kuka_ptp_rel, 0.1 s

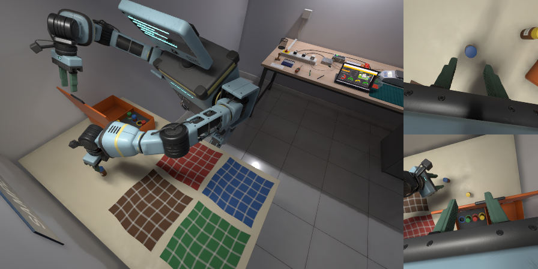R joints 149 40 -89 90 100 -94 38, 564 -210 389, 36 7 -93, 23 -97 1, 50. L joints 122 5 -101 61 -80 70 -4, 621 -23 100, 11 -19 -98, -86 -51 1, 49. Torso joints 390. Base. Camera 638 592 831, -49 -45 -74, -72 69 6

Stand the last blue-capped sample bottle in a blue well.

L: PTP_REL {A1 -0.28, A2 -0.71, A3 0.03, A4 -1.11, A5 0.01, A6 0.01, A7 -0.39}
